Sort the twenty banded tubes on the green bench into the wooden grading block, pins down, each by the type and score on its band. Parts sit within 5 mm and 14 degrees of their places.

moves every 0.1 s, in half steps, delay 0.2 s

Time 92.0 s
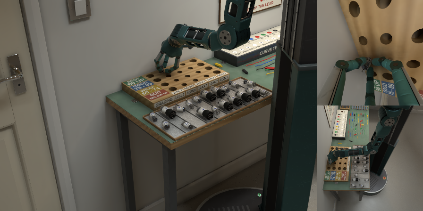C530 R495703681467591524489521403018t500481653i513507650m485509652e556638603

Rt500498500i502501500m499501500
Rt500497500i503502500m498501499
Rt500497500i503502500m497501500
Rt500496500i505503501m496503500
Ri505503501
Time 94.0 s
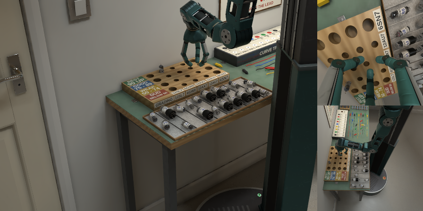C530 R533694671507599487474489404033t500475652i521512652m478512652e558638605

R608520474464516464500
R580520482473512472500
R543520490486506485500
R516514495496502493500
hold
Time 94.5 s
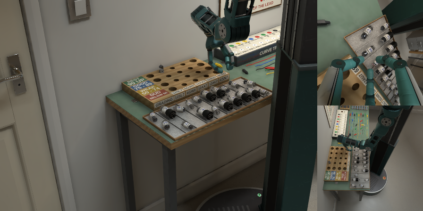C530 R561698663532583454455471416033t500475652i521512652m478512652e558637613

R500502500
hold
hold
R505520492i499499500m501499500
R511538484t500504499i495497498m505497498
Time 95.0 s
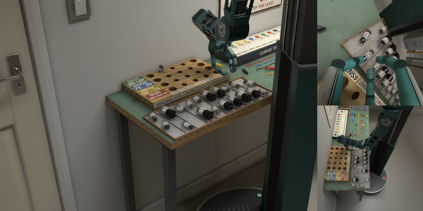C530 R563700662534581452453471417033t500475652i521512652m478512652e558637614

R514544480t500501500i499499500m502499500
R511538484500500500500t500501500i498499500m502499500
R509530488t500504499i495497498m505497498
R506522491t500500501i499500500m501500500
R502512496t500503499i496498498m504498498
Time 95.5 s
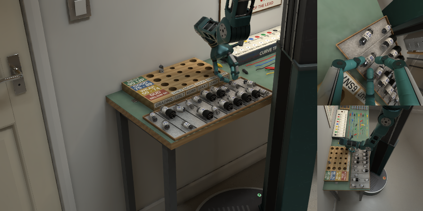C530 R566708659534581452453471417028t500477652i519511652m481511652e558637612

Rt500499501i503502502m497502502
Rm496502502
Rt500498501m495503502
Rm498501501
Rt500502501i498499500m502499501
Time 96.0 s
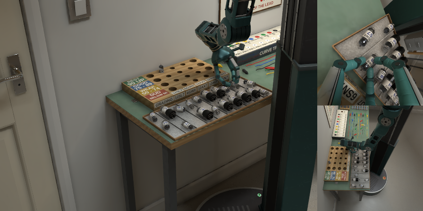C530 R566711658534581452453471417026t500479652i518510652m482511652e559637612

R500504500t500504500i495497500m504498500
R500506500t500505500
Rt500502498i497498498m503498498
Rt500505497i494496496m507496496
hold
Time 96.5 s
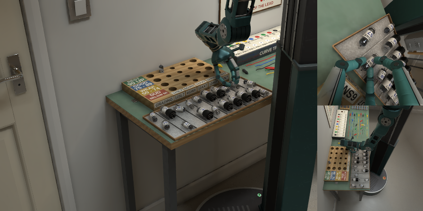C530 R566711658535581452453471417022t500481653i517510653m483510653e559637612

Rm506497497
R500496500i495497498m505497498
R498484501503500501500
R487460506510500501500t500504498i499499500m504497498
R469438510522502501500t500503499i503502502m503498499
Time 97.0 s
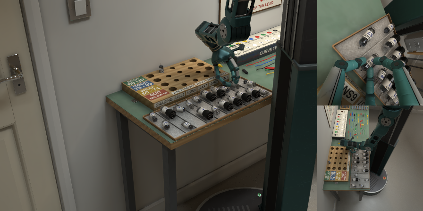C530 R567711658535581452453471417020t500480652i514508651m484509652e559637612

R440438520540502504500i504502502m503497499
R413450527555502509500i501500500m502497499
R398466529560500515500i498499499m504497498
R394478530560500522500t500505498i496498498m505496497
R391484529558496530500m506495497
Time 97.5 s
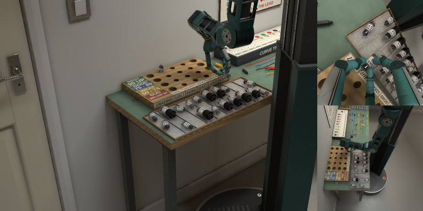C530 R554698663531592476453493412021t500480652i515509652m483510652e560639603

R392486526555492537500t500506498i497498498m506495497
R389490521551490542500i498499499m506495497
R387494515544488546500m506495497
R390498508539484549500m506495497
R397504504535484549500m506495497
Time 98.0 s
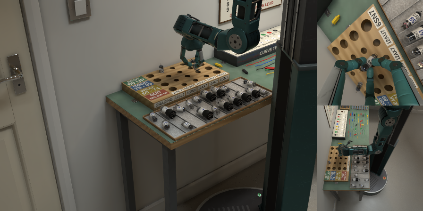C530 R528694670507597523454524414017t500481652i512507650m484509652e563639595

R426514501523486538500m506495497
R454522498512490523500m506495497
R480518498505496511500m506495497
R493510500t500504498i502501501m504496498
R500506500t500503499i503502502m503496499
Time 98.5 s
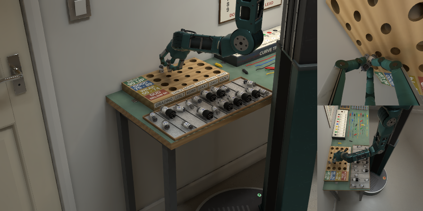C530 R501696672466581548454530417017t500481652i511506650m484509652e566639593

Rm503496499
Ri501500500m504496498
Rm504496498
Rm504496498
R502508499498498501500m503496498
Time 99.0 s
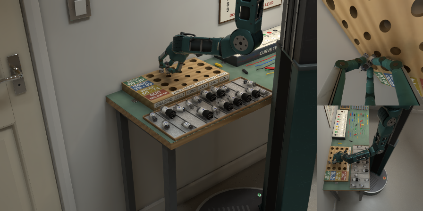C530 R500697672465580548453530417020t500481652i514508651m484510653e565639594

R501516497497498502500m503496498
R502516499m503496498
R500510500m503496498
R499506503m503496498
R498504504t500504498m503496498
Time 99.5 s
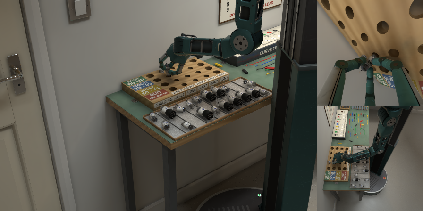C530 R501700672464581547454528416019t500480652i513508650m484509652e565639594

R498506501m503496498
R498508497498500497500m503496498
R498508497483500487500m503496499
R499508498467500476500m504496498
R498506501459500471500m504496498
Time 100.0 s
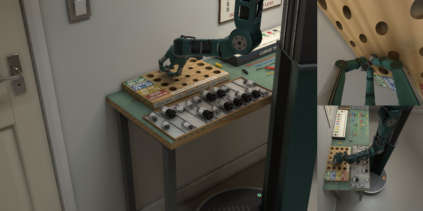C530 R500701672464581547454528416019t500481652i513508650m483510652e564639594

R500508500459500471500t500503499m504496498
R505506497472498482500m504496498
R511504491m504496498
Rm504496498
R504500495m503496498
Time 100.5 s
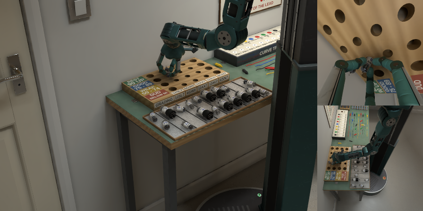C530 R501703671483596521458512410019t500481652i513508650m484509652e554638603

Rm503496498
Rm503496498
Rt500503499m502497499
Rt500501500m501499500
Rt500499500m499500500
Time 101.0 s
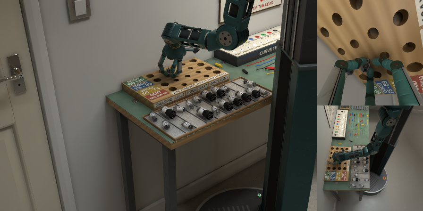C530 R502704670484597518459511409019t500481652i513508650m484509652e555638602

Rt500499500i501501500m499501500
Rt500498499i502501500m498501499
Rt500497500i503502500m498501500
Rt500496500i504502500m497502500
Ri505503501m496502500
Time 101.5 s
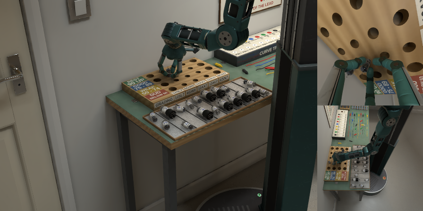C530 R502704670484597519459511409022t500479652i514508650m482510652e555638602

Rt500498500i505503502
Rm498501500
R500498500i503502501
R500492500
R502482499
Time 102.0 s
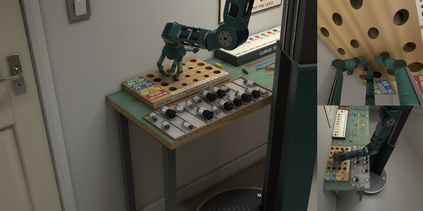C530 R502704670484597519459511409032t500475652i520511652m478512652e555638602

R513456499499500494500
R531436497494500487500
R571452494485496472500
R610482492477494458500
R629502492471492452500
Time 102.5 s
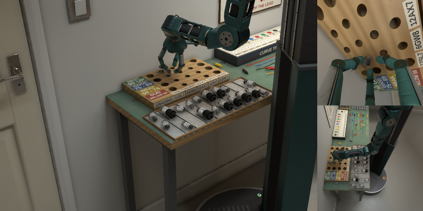C530 R505695669488598517459511409034t500475652i522513652m478513652e556638601

R630510491465492454500
R630514491462490457500
R631514493460490461500
R631516493458488465500
R630516494455488469500
